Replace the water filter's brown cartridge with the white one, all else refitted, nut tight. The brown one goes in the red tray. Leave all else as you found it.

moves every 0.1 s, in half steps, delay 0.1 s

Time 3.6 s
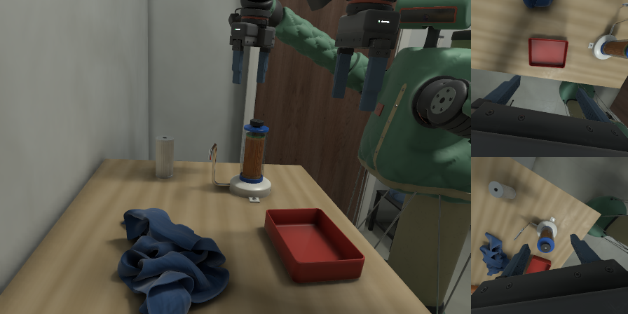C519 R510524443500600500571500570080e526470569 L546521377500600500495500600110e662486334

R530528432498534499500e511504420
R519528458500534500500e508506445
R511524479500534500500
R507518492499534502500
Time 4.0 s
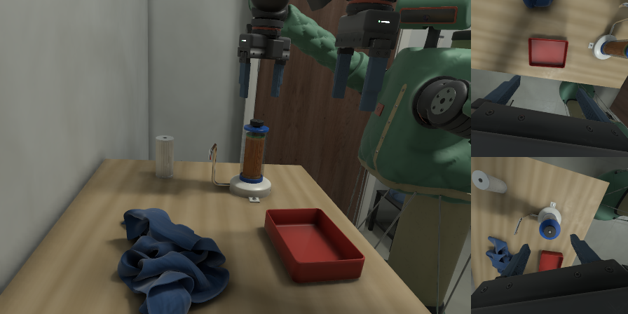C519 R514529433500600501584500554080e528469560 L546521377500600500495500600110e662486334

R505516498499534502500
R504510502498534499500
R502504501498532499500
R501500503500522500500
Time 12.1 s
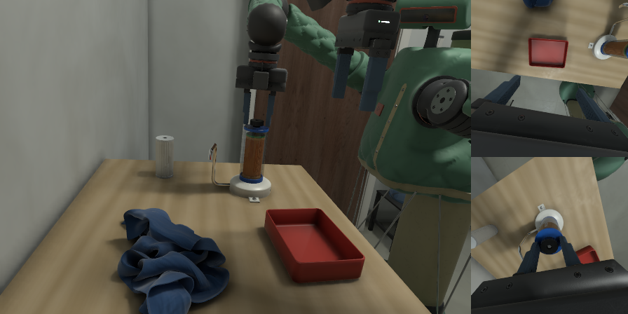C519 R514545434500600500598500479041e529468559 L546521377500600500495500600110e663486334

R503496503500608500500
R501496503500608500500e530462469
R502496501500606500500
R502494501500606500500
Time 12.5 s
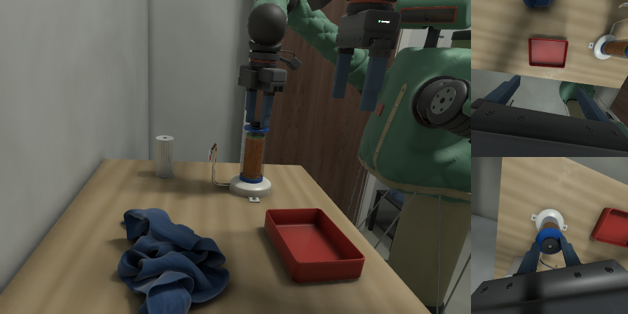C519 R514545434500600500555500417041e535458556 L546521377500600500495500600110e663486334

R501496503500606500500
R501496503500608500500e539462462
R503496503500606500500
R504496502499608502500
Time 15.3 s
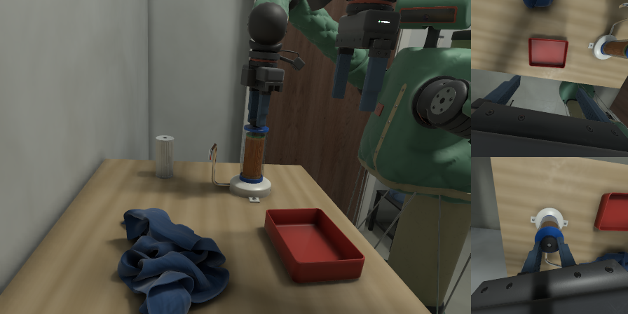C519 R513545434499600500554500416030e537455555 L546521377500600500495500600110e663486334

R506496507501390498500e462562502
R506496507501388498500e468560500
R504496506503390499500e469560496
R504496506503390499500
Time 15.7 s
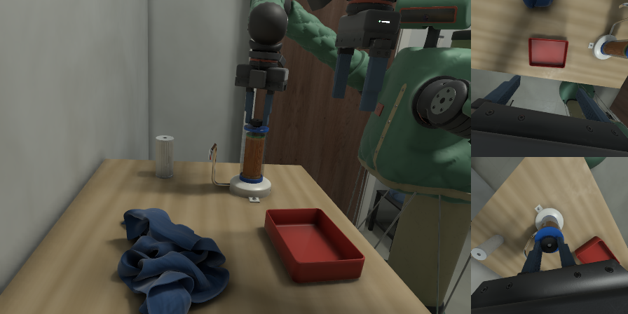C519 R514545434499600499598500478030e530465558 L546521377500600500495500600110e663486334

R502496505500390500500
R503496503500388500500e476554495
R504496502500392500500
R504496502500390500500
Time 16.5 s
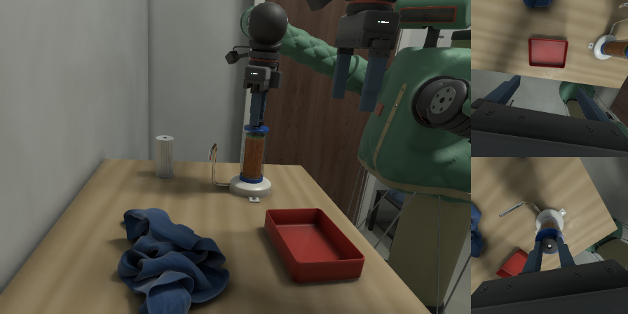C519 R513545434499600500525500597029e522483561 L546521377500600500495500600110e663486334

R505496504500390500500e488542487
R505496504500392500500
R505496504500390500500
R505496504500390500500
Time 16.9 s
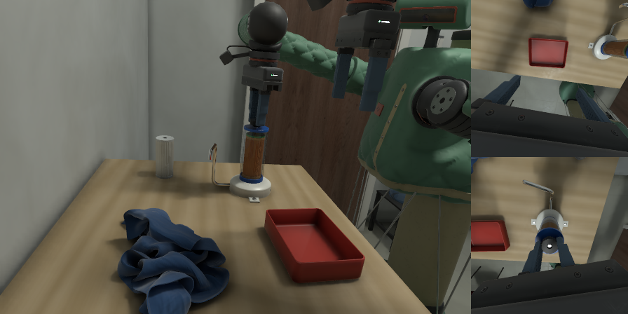C519 R514545434499600500451500587029e520490561 L546521377500600500495500600110e663486334

R505496504500388500500e493534486
R504496506502396501500
R504496506502434501500
R504496506502474501500
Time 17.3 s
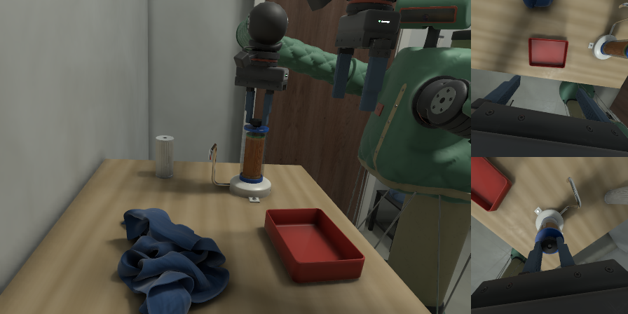C519 R514545434500600499405500532029e518495561 L546521377500600500495500600110e663486334

hold
hold
R504496506503498499512
hold
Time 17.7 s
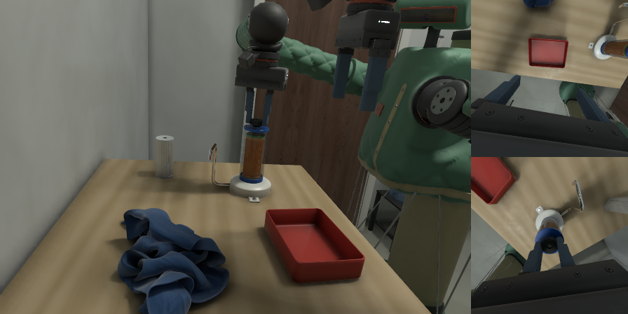C519 R514545434499600499404500527029e518496561 L546521377500600500495500600110e663486334

R504496506500500500500
R501498503
R499498502500508500500
R500498500500542500500
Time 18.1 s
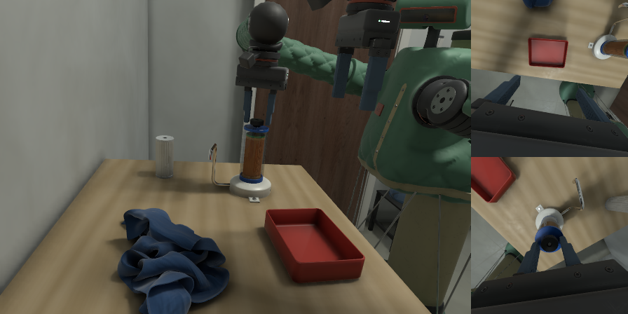C519 R514545434500600499404500527041e518496561 L546521377500600500495500600110e663486334

R502496501500582500500
R503496503500604500500
R503496503500608500500e509476489
R503498503500608500500
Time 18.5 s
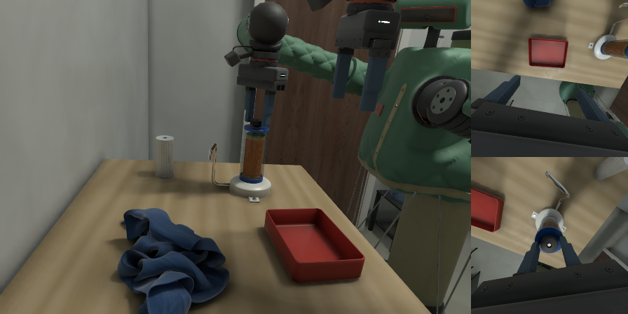C519 R514545434500600500442500581041e519492561 L546521377500600500495500600110e663486334

R501496503500606500500
R501496503500606500500
R502494501500608500500e512474487
R504496502498608499500
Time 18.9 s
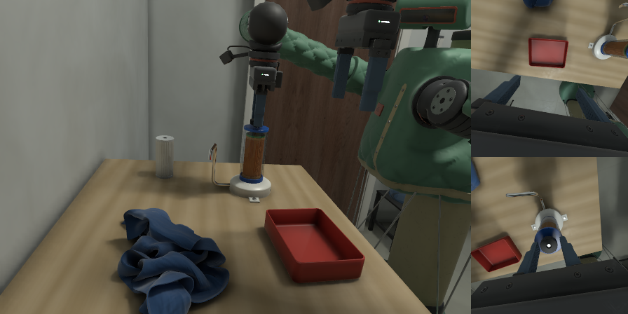C519 R514545434500600500514500599041e521485561 L546521377500600500495500600110e663486334

R503496503497608501500
R503498503500608500500e513470488
R501496503500610500500
R502496501500608500500
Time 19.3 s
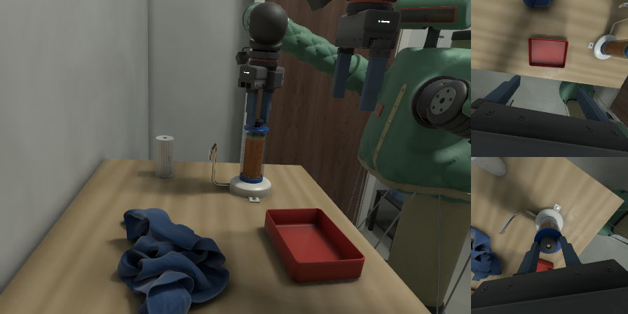C519 R514545434500600500579500561041e524477560 L546521377500600500495500600110e663486334

R502496501500608500500
R501498503500608500500e519466480
R501496503500608500500
R504496502499610502500
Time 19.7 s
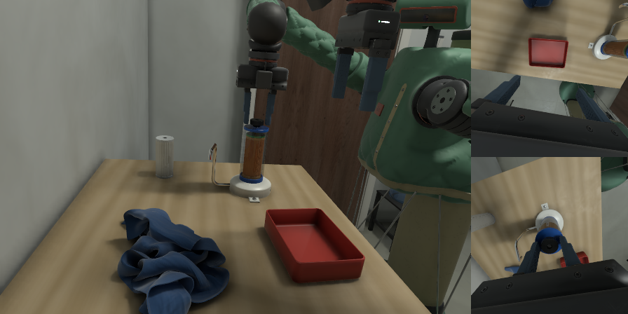C519 R514545434500600500600500498041e527471559 L546521377500600500495500600110e663486334

R504496502499608502500
R501496503500608500500e528464475
R501496503498606499500
R501496503500606500500
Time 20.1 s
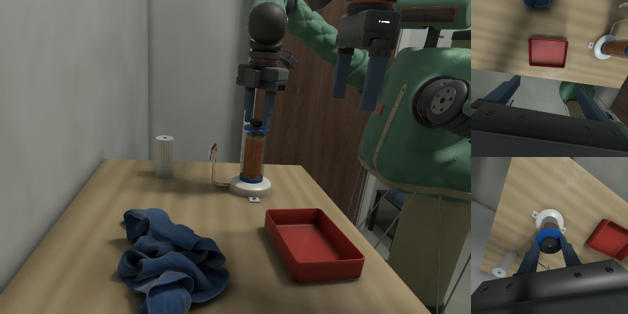C519 R514545434500600500564500423041e534459556 L546521377500600500495500600110e662486334

R504496502500608500500
R504496502500608500500e535460462
R503496503500608500500
R501496503500608500500
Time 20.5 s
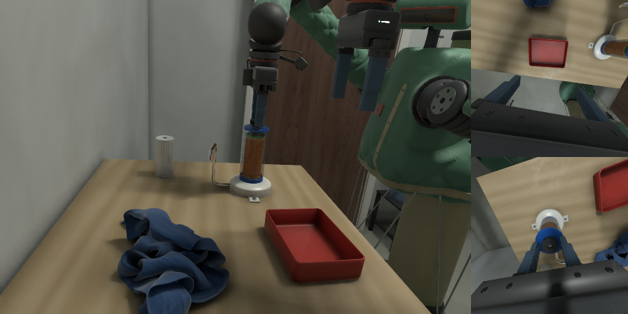C519 R514545434500600500501500400041e540452553 L546521377500600500495500600110e662486334

R501498503500606500500
R501496503499608502500
R504496502499608502500e551466450
R504496502500608500500
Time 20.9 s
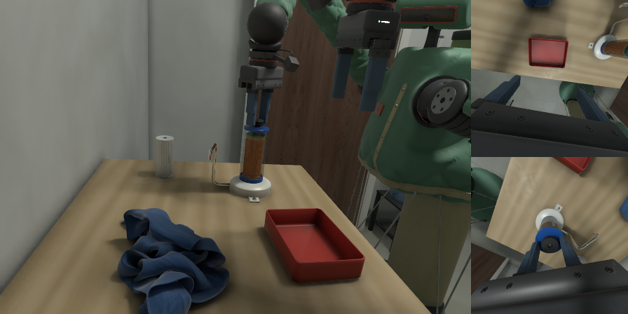C519 R514545434500600500424500435041e553439545 L546521377500600500495500600110e662486334

R502494501500600500500
R499496502500564500500
hold
R500498504
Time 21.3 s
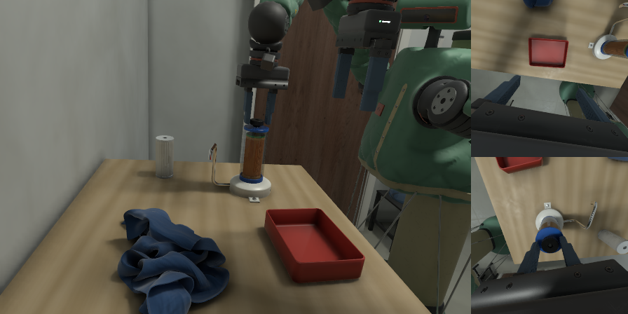C519 R514545434500600500403500477041e560435540 L546521376500600500495500600110e662486334

R502496505500500500460
R503496503
hold
hold
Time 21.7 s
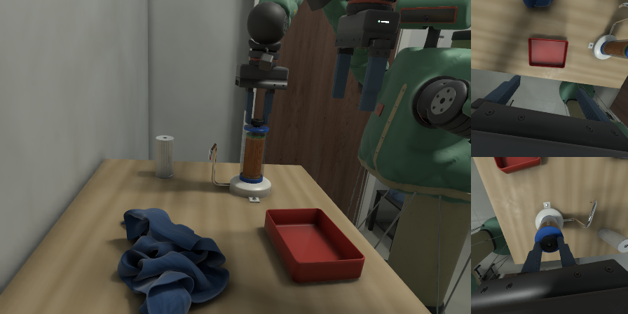C519 R514545434500600500403500477031e560435540 L546521377500600500495500600110e662486334

R504496502500492500500
R504496502500456500500
R504496502500416500500
R504496502498396499500
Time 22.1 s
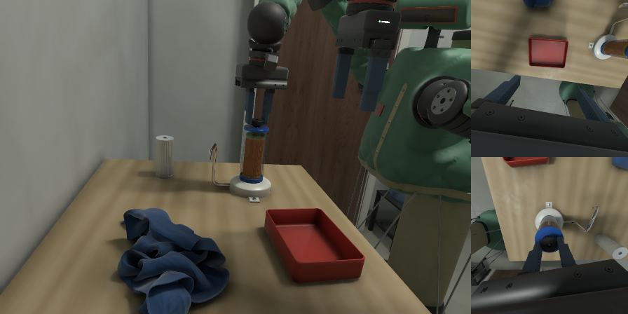C519 R514545434499600501409500459030e558436542 L546521377500600500495500600110e662486334

R504496502498390499500
R506496502500392500500e441558521
R506496502500392500500
R506496500501390498500
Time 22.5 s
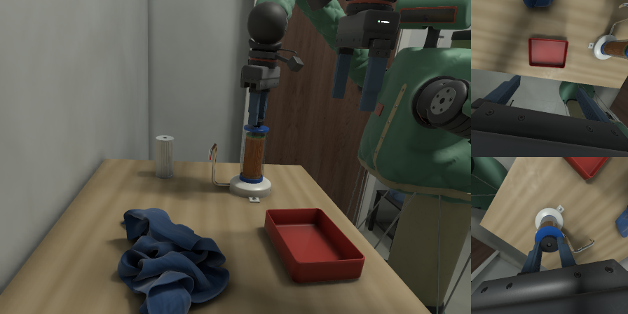C519 R513545434499600500471500404030e545446551 L546521376500600500495500600110e663486334

R507498503501388498500e447566513
R507498503501390498500e452564511
R507498505501390498500e456564508
R507498505501388498500e456566506
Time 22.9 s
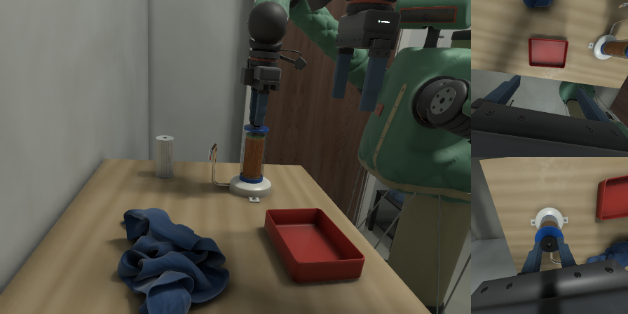C519 R513545434499600500546500411030e536456555 L546521377500600500495500600110e663486334

R507498505501390498500e460566503
R506498507501390498500e461566501
R506498507503390499500e466562499
R506498507503390499500e469560496
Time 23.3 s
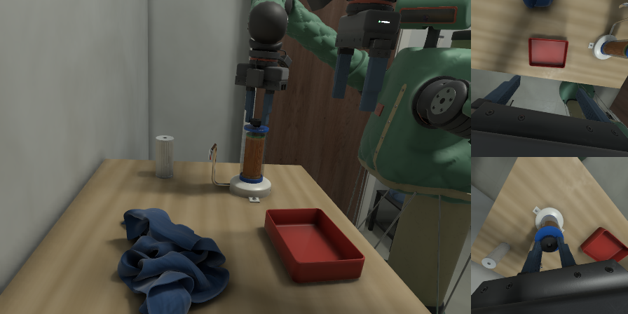C519 R514545433499600499591500459030e531464558 L546521376500600500495500600110e663486334

R504498506503390499500e473560493
R503498508503392499500
R503498508502392501500
R501498507502390501500
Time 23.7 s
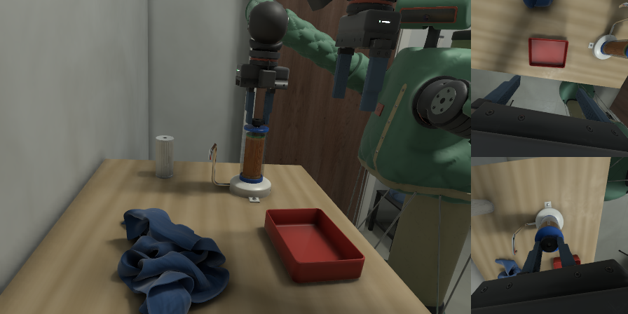C519 R514544433500600499594500535030e526473560 L546521377500600500495500600110e663486334

R501498507502392501500e483548489
R501498507502392501500
R501498507502392501500
R500498506500390500500e486544488
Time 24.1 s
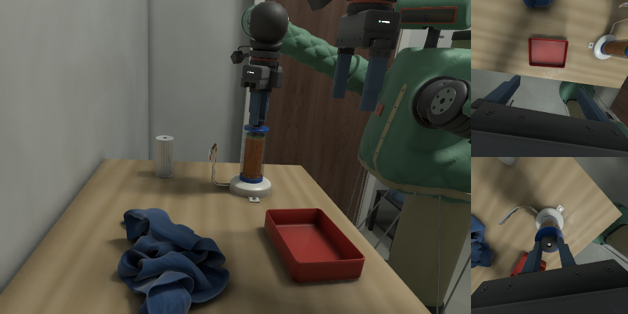C519 R514544434500600500543500590030e522482561 L546521377500600500495500600110e663486334

R500498504500390500500
R500498504502388501500
R500498504502392501500
R500498504500392500500
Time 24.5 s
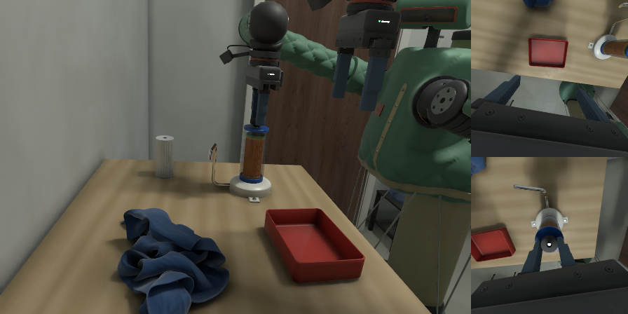C519 R514544434500600500458500591030e519491561 L546521377500600500495500600110e662486334

R500498504500392500500e493532486
R501498503500392500500
R501498503500398500500
R501498503500434500500
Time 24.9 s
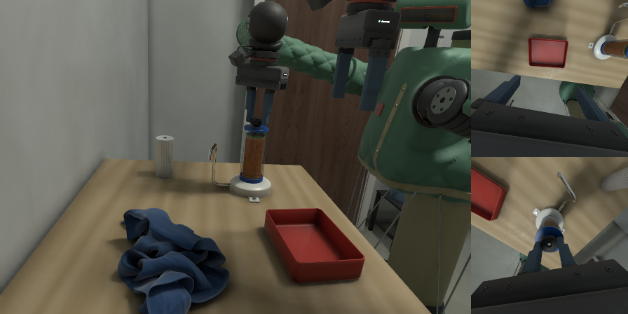C519 R514544434500600500407500538030e518496561 L546521377500600500495500600110e662486334

hold
hold
hold
R502498501499500502510
hold
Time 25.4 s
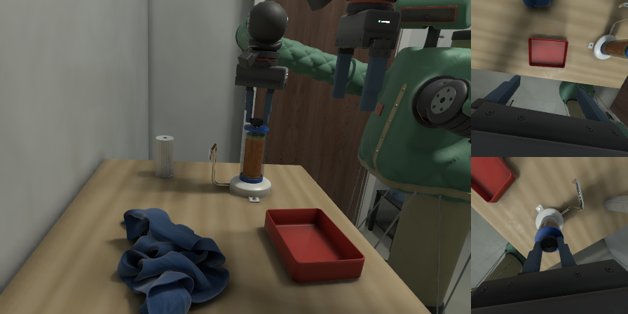C519 R514544434500600500404500527030e517497561 L546521377500600500495500600110e663486334

R502498501500500500500
hold
hold
R503496503
